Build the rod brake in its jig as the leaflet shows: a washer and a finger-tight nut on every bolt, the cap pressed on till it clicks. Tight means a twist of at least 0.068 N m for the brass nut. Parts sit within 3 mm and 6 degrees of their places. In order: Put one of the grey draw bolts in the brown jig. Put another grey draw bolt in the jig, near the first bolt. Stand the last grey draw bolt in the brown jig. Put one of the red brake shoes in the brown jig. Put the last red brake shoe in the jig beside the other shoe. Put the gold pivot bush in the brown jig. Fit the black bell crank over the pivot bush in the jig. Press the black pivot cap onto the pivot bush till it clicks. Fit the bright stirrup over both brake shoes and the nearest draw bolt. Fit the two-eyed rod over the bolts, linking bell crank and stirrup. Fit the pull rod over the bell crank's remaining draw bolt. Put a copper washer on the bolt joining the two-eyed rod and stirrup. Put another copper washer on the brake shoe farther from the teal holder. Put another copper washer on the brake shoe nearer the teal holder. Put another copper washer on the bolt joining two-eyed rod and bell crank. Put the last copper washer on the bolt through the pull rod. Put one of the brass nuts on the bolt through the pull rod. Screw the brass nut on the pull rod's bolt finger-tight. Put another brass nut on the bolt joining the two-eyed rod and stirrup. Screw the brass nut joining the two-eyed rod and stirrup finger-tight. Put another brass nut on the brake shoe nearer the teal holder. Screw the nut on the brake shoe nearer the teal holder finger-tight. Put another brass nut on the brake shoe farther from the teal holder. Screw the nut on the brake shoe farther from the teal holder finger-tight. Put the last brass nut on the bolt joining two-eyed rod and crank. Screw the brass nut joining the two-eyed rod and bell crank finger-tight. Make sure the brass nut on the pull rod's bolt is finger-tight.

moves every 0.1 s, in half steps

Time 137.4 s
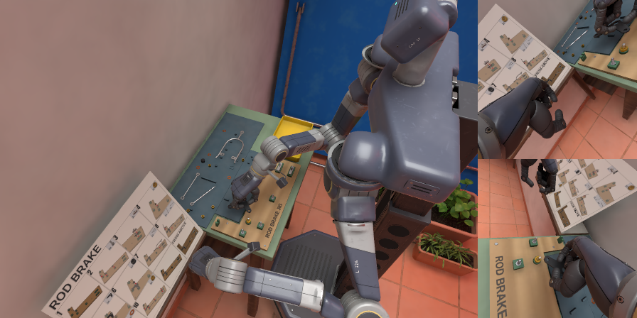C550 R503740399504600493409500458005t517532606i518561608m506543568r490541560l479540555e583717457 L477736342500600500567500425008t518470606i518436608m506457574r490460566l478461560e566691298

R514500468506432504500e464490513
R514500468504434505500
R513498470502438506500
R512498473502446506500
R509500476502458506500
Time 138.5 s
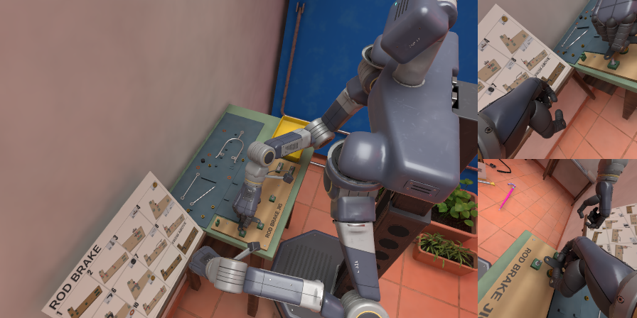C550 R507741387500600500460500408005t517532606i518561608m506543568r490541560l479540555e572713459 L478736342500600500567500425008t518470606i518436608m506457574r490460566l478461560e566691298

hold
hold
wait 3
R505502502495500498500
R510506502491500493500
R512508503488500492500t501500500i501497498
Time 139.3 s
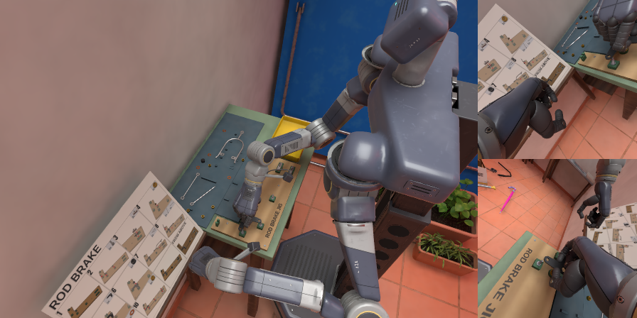C550 R508742387502600496460497408005t517532606i518561608m506543568r490541560l479540555e573713460 L477736342500600500567500425008t518470606i518436608m506457574r490460566l478461560e566691298

R512508502489500494500
R507508501494500496500
R503506501
R503506501t500504499i501495499
R503506501t500504498i501494498m500501499r500501499l500500499
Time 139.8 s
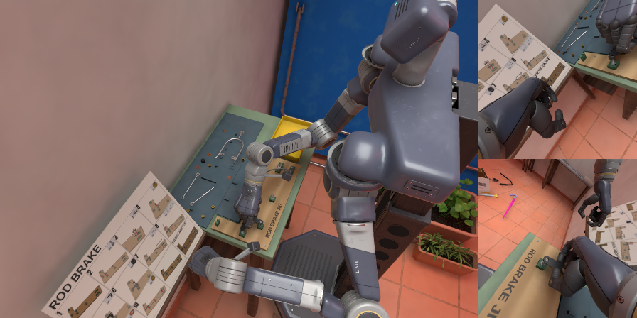C550 R510744387506599491460494409006t518531606i519560607m506543568r490541560l479540555e575714460 L477736342500600500567500425008t518470606i518436608m506457574r490460566l478461560e566691298

R503508503t500505498m500501498l500501499
R503508503t500507497i501493497r500501498l500501498
R503510501i501492496m500500497
R501508502t500508496r500501498l500501498
R503506501
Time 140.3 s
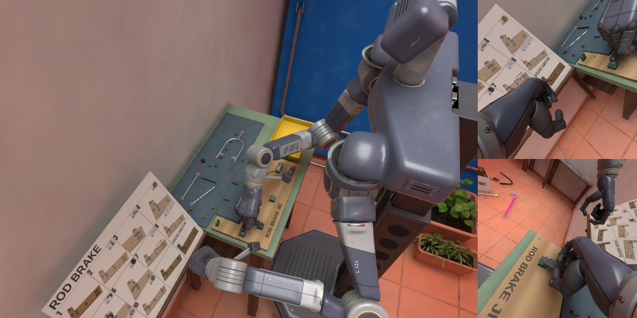C550 R510747387506599491460494409006t518531607i519559608m506544565r490542558l478541552e576715460 L477736342500600500567500425008t518470606i518436608m506457574r490460566l478461560e566691298

R503506501m500501498r499501498
R502504499
R504500498
R503500497
R503500497503500501500
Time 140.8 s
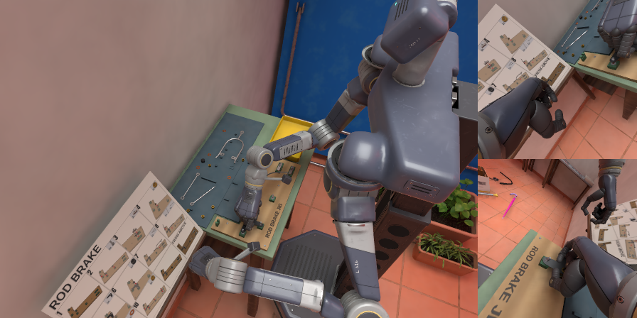C550 R510748386506599491460494409006t518531607i519559607m506545563r489543556l478542552e576715460 L477736342500600500567500425008t518470606i518436608m506457574r490460566l478461560e566691298

R504500498505500502500
R504502500509498505500
R503502501511498504500
R503502501508500503500
hold
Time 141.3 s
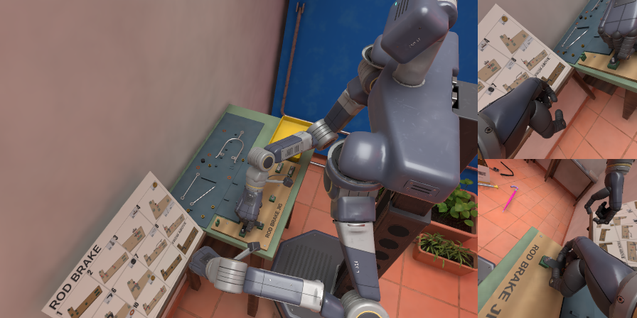C550 R510748387503600498460500408006t518532607i519559607m506545563r489543556l478542552e575714459 L478736342500600500567500425008t518470606i518436608m506457574r490460566l478461560e566691298

R502502504503500501500
hold
hold
R503502501
hold
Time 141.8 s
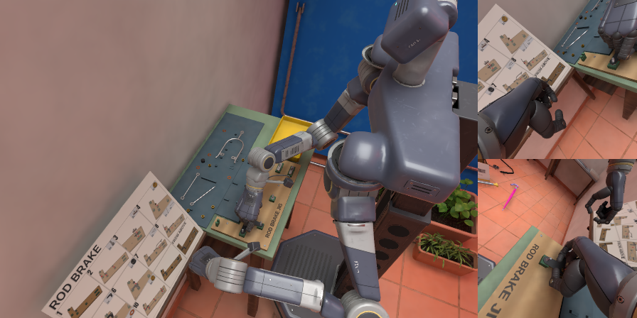C550 R510748387503600500460501408006t518532607i519559607m506545563r489543556l478542552e574714459 L478736342500600500567500425008t518470606i518436608m506457574r490460566l478461560e566691298

hold
hold
R502498504495500498500
R502494504490500498500
R499492503488500497500
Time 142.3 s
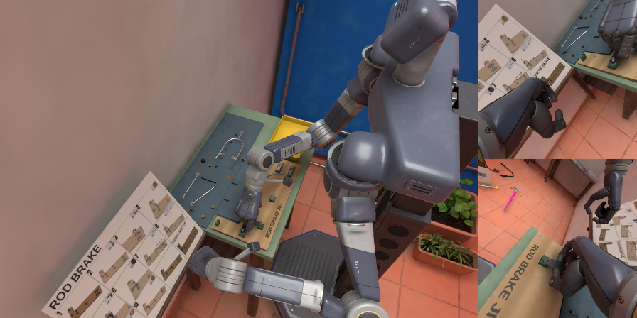C550 R510748387504600496460498408006t518532607i519559607m506545563r489543556l478542552e575714459 L477736342500600500567500425008t518470606i518436608m506457574r490460566l478461560e566691298

R499492503489500496500t501508495i501493498l500500499
R501496502
R503502501
R504504498498500501500
R504502498
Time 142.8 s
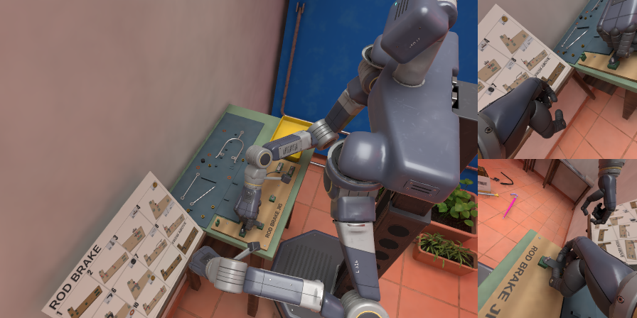C550 R510747387506599491460494408006t518532607i518560609m506545563r489543556l478542551e576715460 L478736342500600500567500425008t518470606i518436608m506457574r490460566l478461560e566691298

R503502497
R505502496503500501500
R505504496508500503500
R504504498510500502500
R503502501509500505500
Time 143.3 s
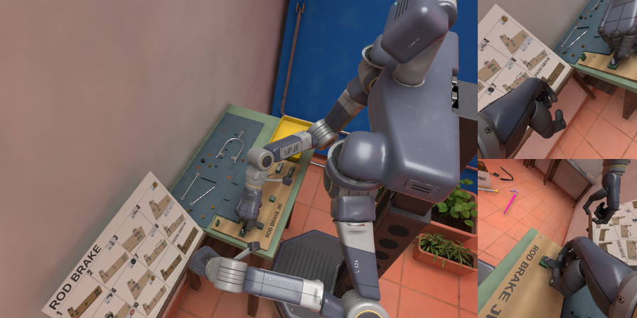C550 R510748387505600495460497408006t518532607i518560609m506545563r489543556l478542551e575714459 L477736342500600500567500425008t518470606i518436608m506457574r490460566l478461560e566691298

R503502501509500505500
hold
hold
R503498503497500497500
R503494503492500497500
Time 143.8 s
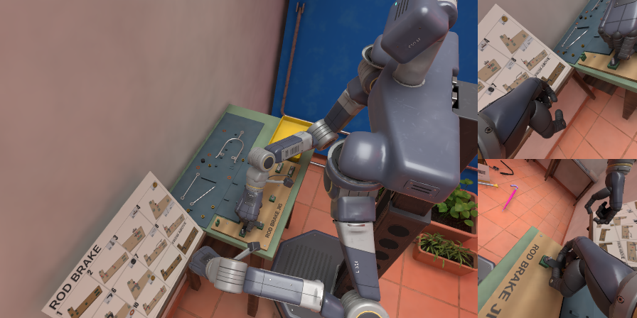C550 R510748387503600498460499408006t518532607i518560609m506545563r489543556l478542551e575714459 L477736342500600500567500425008t518470606i518436608m506457574r490460566l478461560e566691298

R502492506489500496500
R502492506490500498500
R503496503493500499500
R503502501
R502504499i501491495
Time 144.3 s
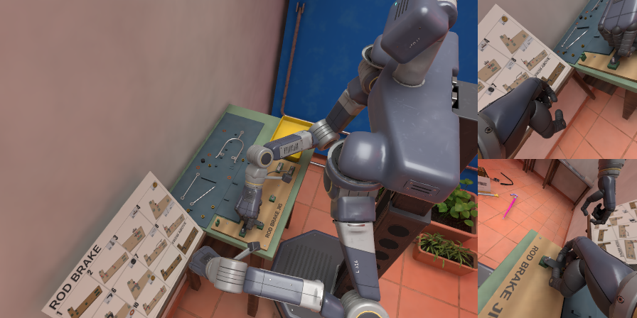C550 R510747387506599491460494408006t518532607i518560609m506545563r489543556l478542551e576715460 L478736342500600500567500425008t518470606i518436608m506457574r490460566l478461560e566691298

R503502497
hold
R505502496503500501500
R504502498507500501500
R502502499510500502500
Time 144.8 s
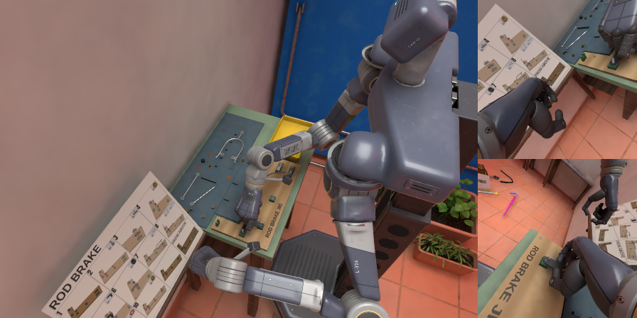C550 R510748387505600493460496408006t518532607i518560608m506545563r489543556l478542551e576715460 L477736342500600500567500425008t518470606i518436608m506457574r490460566l478461560e566691298

R502502499509500505500
R501502502509500505500
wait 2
Rt500506497i501494498
Rt500504497i501496498m500499502r500499501l501499502
Rt500503498i501497499l501500501
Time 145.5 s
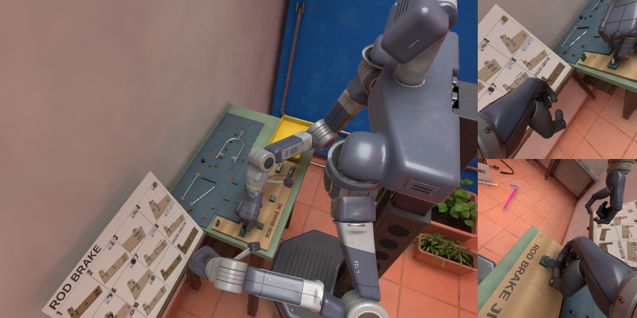C550 R510748387503600499460500408006t518532607i518560608m506545563r489543556l478542551e575714459 L478736342500600500567500425008t518470606i518436608m506457574r490460566l478461560e566691298

Rt500501499i500499499m500500501
Rt500499500i499500500m500501499r500501499l500501499
Rt500497500i500502500
Rt500495501i500503500
Rt500495501i500504500m500500499
Rt499496500i499506500m500499504r500500503l500498503
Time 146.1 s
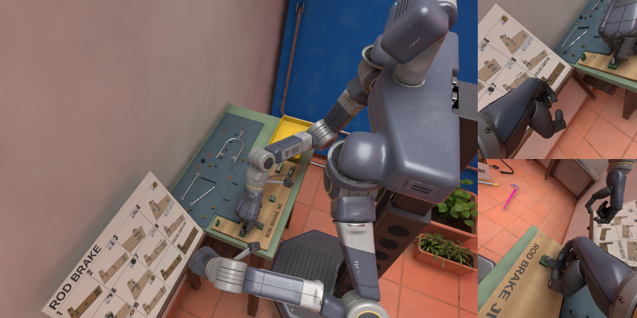C550 R510749387503600499460500408012t518527607i518564608m506545563r490543556l478542551e575714459 L477736342500600500567500425008t518470606i518436608m506457574r490460566l478461560e566691298

Rm500500506r500498506l501497505
Rm500500506r500499504l501499504
Rm500500506r500498505l501498503
Rm500499505r500498504l501499503
Rm500499504
